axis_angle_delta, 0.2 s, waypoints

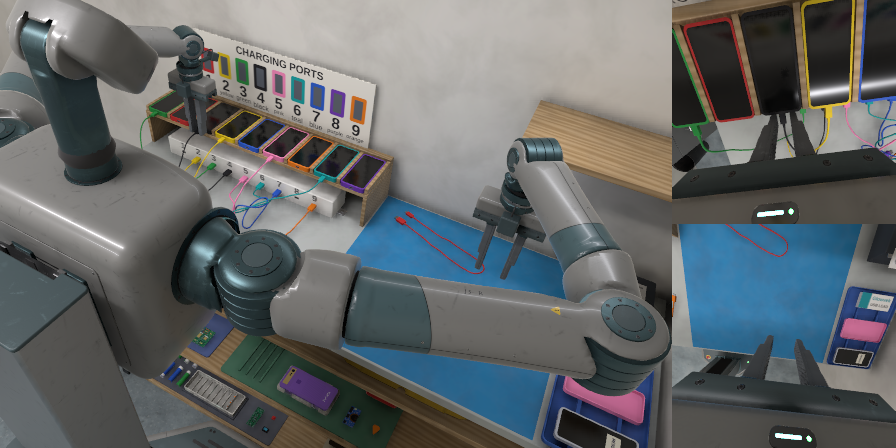R 500 -489 1097, 0 0 -100, -1 -100 0, 40. L 698 417 983, -1 0 -100, 0 -100 0, 23. Base. Camera -280 -502 1839, 66 31 -68, 47 -88 6

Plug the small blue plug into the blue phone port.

right position: -0.1 0.0 0.1; rotation: -0.07 -1.00 0.00 0.1
left position: -0.1 0.0 0.1; rotation: -0.56 -0.83 -0.01 0.1
base: 0.0 0.0 0.0
